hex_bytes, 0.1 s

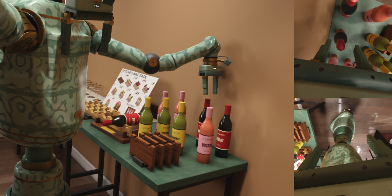R -148 44 753, -7 99 14, -64 7 -77, 110. L 313 223 1358, 10 99 -13, -79 -1 -61, 55. Base. Camera 495, 2 20 98, 100 -9 0

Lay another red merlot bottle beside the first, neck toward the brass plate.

8008008008008008000007F07F38398008008007F7800800800
